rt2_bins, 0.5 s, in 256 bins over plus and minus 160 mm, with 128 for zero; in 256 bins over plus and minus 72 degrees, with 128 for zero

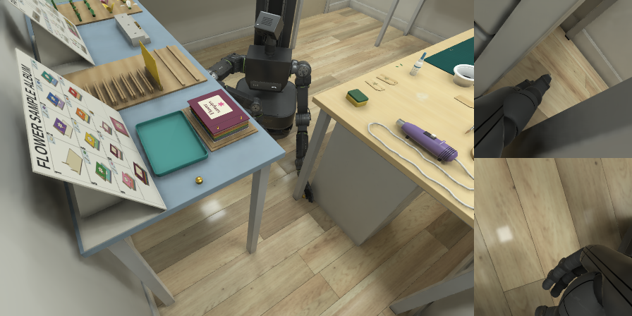R 414 46 265, 27 78 -57, -18 -54 -82, 18, tips 13 24 105, 20 55 105, 5 55 105, -8 34 56, -18 33 50. L 669 286 80, 86 -49 -11, -42 -82 39, 25, tips 47 -87 62, 22 -120 81, 4 -129 86, -15 -121 82, -33 -103 71. Base. Camera 1530 57 1368, -63 -11 -77, -17 98 1

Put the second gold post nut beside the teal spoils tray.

0 128 128 128 128 128 128 197 128 128 128 128 128 128 128 128 128 128 128 128 128 128 128 126 121 125 131 130 122 178 128 128 128 128 128 128 128 128 128 128 128 128 128 128 128 128 128 128
